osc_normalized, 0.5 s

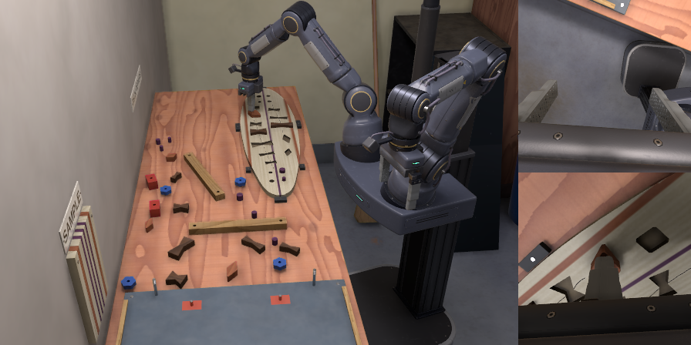R 323 -587 48, 0 -1 -100, -77 -64 0, 0. L 299 433 309, 0 0 -100, 0 -100 0, 110. Base. Camera 946 1376 1080, -26 -80 -54, -95 33 -2

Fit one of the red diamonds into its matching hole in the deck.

[-0.005, 0.005, -0.102, 0.005, 0.003, 0.000, 0.99, -0.003, 0.006, -0.001, 0.000, 0.000, 0.000, -1.00, 0.000, 0.000, 0.000]
